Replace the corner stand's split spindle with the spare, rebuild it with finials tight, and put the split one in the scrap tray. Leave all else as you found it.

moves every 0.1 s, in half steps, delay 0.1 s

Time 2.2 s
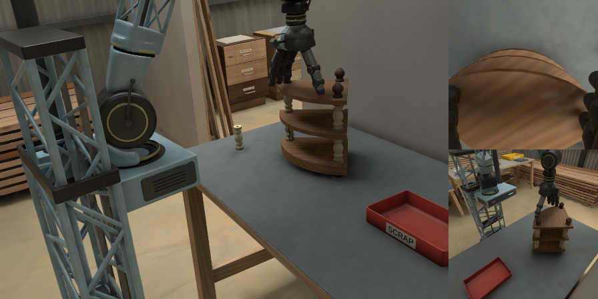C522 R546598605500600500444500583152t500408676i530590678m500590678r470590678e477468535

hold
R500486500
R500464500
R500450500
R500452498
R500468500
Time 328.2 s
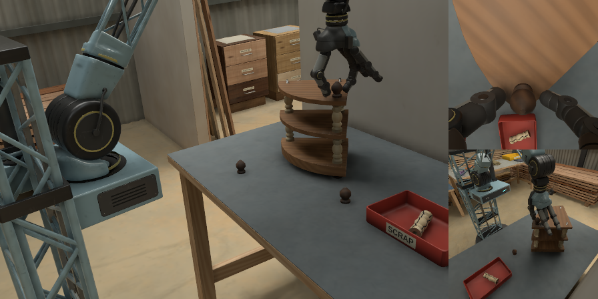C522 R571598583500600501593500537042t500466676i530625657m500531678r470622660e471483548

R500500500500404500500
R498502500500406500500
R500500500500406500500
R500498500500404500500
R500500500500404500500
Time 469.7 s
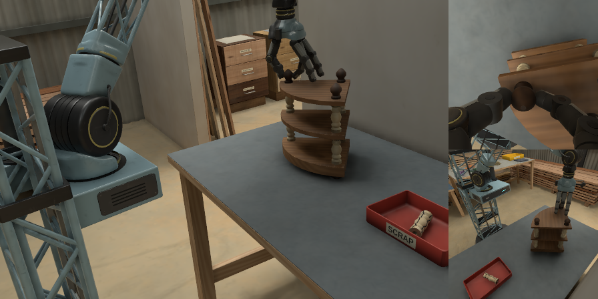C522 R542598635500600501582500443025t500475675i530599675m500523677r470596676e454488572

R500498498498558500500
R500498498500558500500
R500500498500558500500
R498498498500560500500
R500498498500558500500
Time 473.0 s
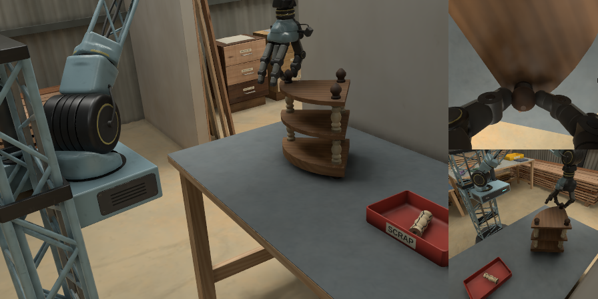C522 R542598635500600500422500437025t500475675i530599675m500523677r470596676e442496588

Rt500517494i500499500m500475490r500499500
Rt500506498m500491497r500499500
Rt500499500i500501500m500500501r500501500
Ri500501500m500501500r500501500
hold
Rt500500499m500500499
Rt500498500m500502500
Rt500493500i500508495m500507500r500509495
Rt500491500i500514492m500508500r500516491
R500488500i500515491r500520487
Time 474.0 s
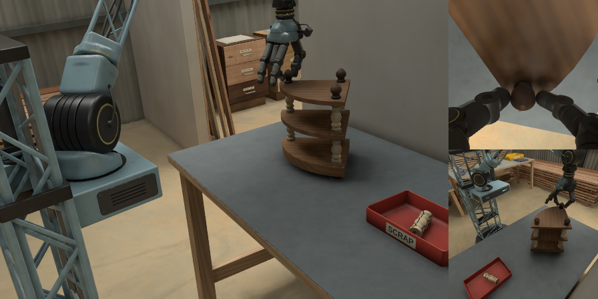C522 R542598635500600500422500437034t500471675i530601674m500528678r470597676e442496588

R500470500t500498500i500514490m500501500r500518487
R498446496t500498500m500502500r500512490
R493426493t500495500m500505500r500509493
R480418486t500491500i500505496m500509500
R465418473t500489500i500505496m500511500
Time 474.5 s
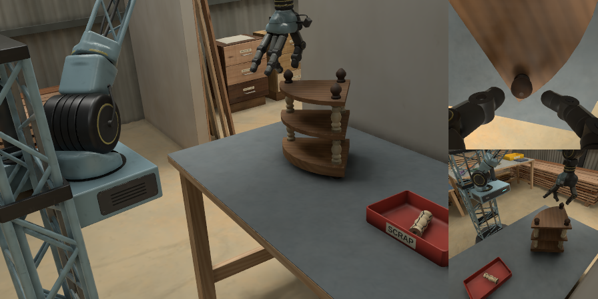C522 R542589635500600500422500437048t500463676i530616664m500534678r470622659e440493585

R455426468t500488500i500505496m500512500
R454432466t500488500i500505495m500512500
R463446474500500502500t500487500i500504496m500512500
R474462481t500487500i500504496m500512500
R485478489t500487500m500512500
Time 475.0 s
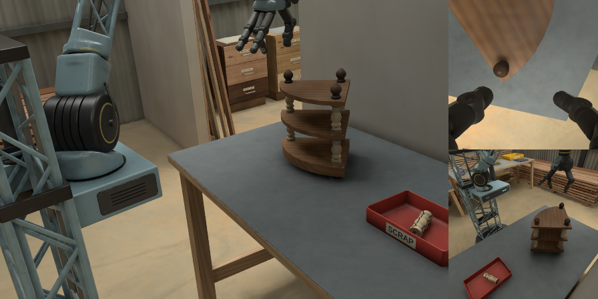C522 R532571628501600501422501437081t500447676i530621661m500551678r470624657e431481574

R493490495t500488500m500512500
Rt500487500m500512500
Rt500487500m500511500
Rt500488500m500511500
Rt500488500m500511500
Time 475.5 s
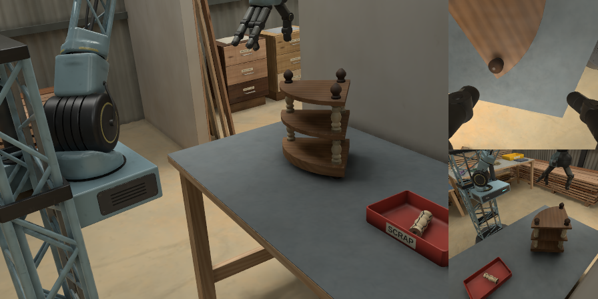C522 R530568626500600501422500437113t500431676i530621660m500568678r470624657e429479572

Rt500488500m500512500
Rt500489500m500512500
Rt500489500m500510500
Rt500492500m500506500
hold
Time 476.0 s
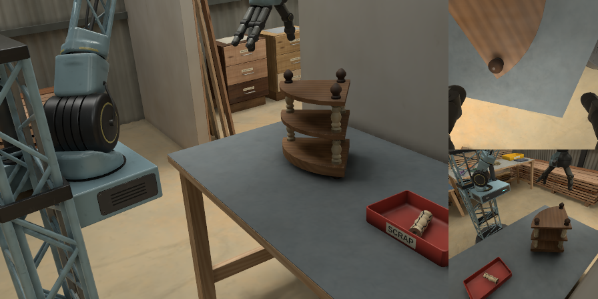C522 R530568627500600501422500437150t500414676i530621660m500586678r470624657e429480572

hold
hold
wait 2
Ri500505496
hold
hold
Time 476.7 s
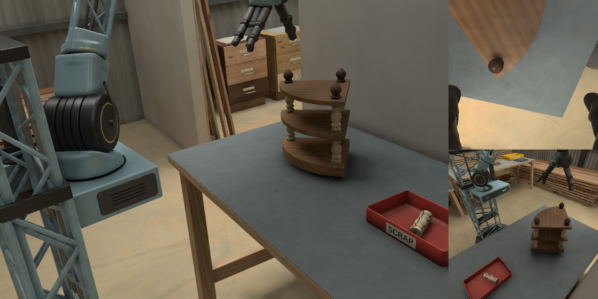C522 R530568627500600501422500437152t500407676i530622660m500591678r470624657e429480572

Ri500501499
hold
hold
hold
hold
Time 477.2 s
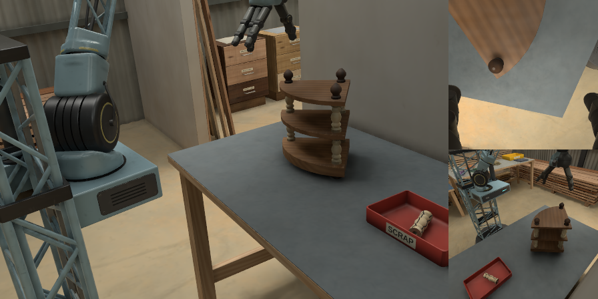C522 R530568627500600501422500437152t500407676i530625657m500591678r470624657e429480572

hold
hold
hold
hold
hold
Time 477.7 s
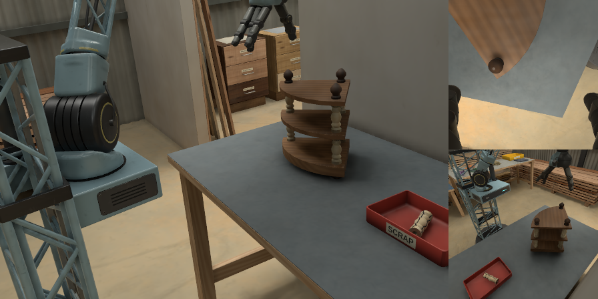C522 R530568627500600501422500437152t500407676i530625657m500591678r470624657e429480572

done
